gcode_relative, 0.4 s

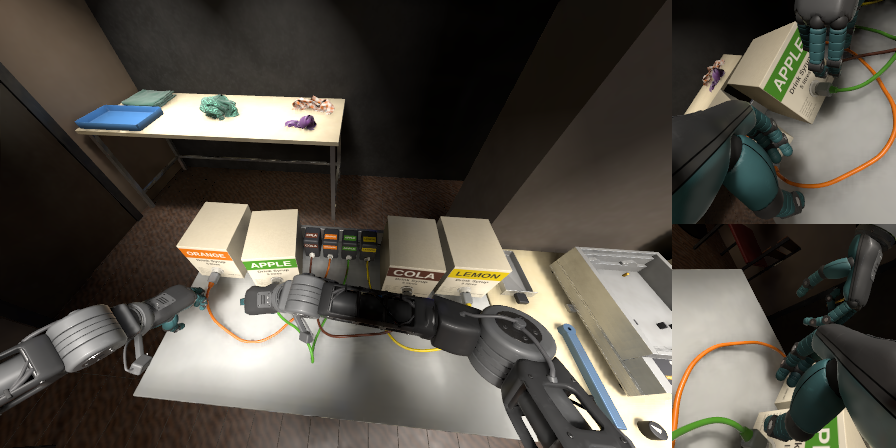R 482 195 155, 43 15 -89, -15 98 10, 41, tips 15 19 125, 23 74 125, 7 75 125, -10 40 66. L 437 371 179, 7 19 -98, -91 42 1, 42, tips 16 -18 124, 24 -75 126, 7 -75 125, -10 -40 66. Base. Camera 238 1 763, 66 1 -75, 2 -100 0

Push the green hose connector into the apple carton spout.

T1 G91 G1 X-8.1 Y-1.2 Z4.0 A0.0 B0.0 C0.0 S41.0
T2 G91 G1 X0.0 Y0.0 Z0.0 A0.0 B0.0 C0.0 S42.0
